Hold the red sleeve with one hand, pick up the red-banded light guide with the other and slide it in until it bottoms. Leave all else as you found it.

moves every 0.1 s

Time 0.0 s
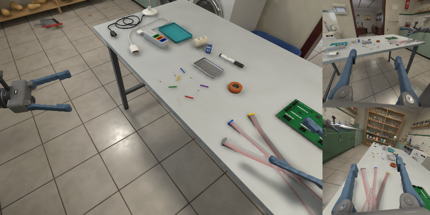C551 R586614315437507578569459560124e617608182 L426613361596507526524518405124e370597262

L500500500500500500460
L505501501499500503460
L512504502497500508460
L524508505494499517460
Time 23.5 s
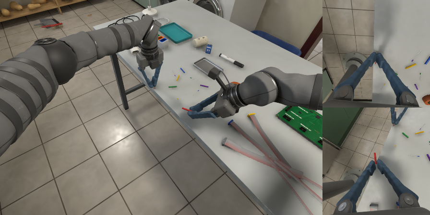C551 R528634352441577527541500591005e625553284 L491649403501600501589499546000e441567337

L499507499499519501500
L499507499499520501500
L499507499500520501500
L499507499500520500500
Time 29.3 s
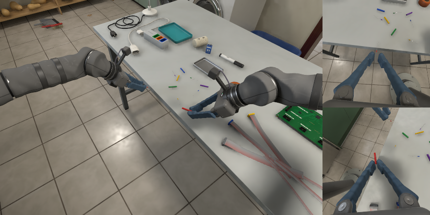C551 R528634352441577527541500591005e625553284 L481645396554577535555500416012e389577314

L506512504500503500500
L507513505500503500500
L508513504
L507511504500501500500
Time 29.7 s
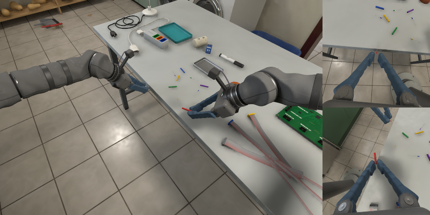C551 R528634352441577527541500591005e625553284 L483649398555577533552500415012e392579315

L506508503
L504505502
L502504502
hold
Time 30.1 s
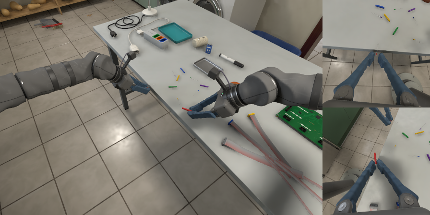C551 R528634352441577527541500591005e625553284 L484651398555577533552500415012e394580316

hold
hold
L500500500500500500488
hold
hold
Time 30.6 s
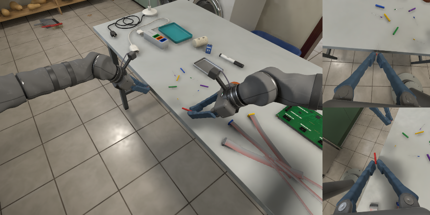C551 R528634352441577527541500591005e625553284 L485651398555577533552500414002e395581316

hold
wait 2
L500496500
L500492500
L500485500500501500500
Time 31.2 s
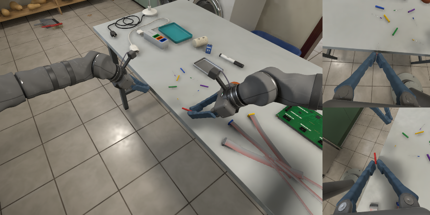C551 R528634352441577527541500591005e625553284 L485650398555577533552500414001e394580316

R500500501501499500500 L501480500500502500500
R499499509505498499500 L503478499500508500500
R499498520512497497500 L505480497499515500500
R498498538522495494500 L509484495499525500500
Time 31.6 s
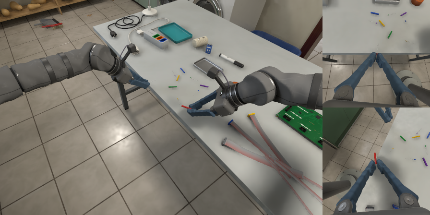C551 R528634356442575531538492592005e624554284 L486643398558577527542500409001e394577318

R497500554532493491500 L513488493499534500500
R496503565538492487500 L516491492500540500500
R495507568541492485500 L517493491500542499500
R493509562537493485500 L517494491500537499500
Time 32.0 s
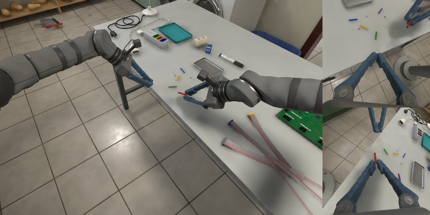C551 R525635377447565555525450583005e618559289 L490640395564577499500499400001e404575325

R492511552530495487500 L517494492500530499500
R489509536521498491500 L517496493501520500500
R488506523 L516498495501512500500
R489503512506501498500 L513500495
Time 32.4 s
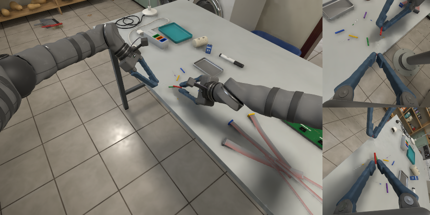C551 R521638388450555567517430570005e611573290 L496639393563577485477500403001e416573331

R490501506 L510500497
L506500498
hold
hold
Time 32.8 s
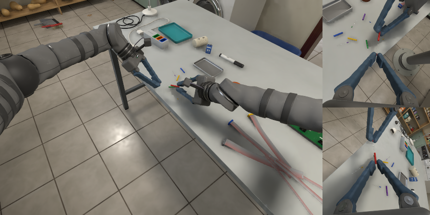C551 R520638389451554568517429569005e609575290 L498639393562577485476500403001e418573331

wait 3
L501499501500501500500
L502499501
L503499500
L503500499
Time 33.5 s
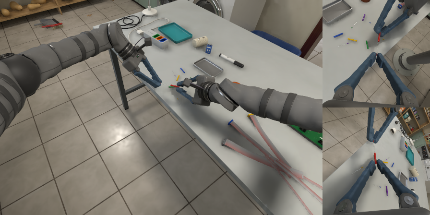C551 R520638389451554568517429569005e609575290 L499639393562577484475500403001e419573331

L502500499
L503500499
L503500499
L504500499
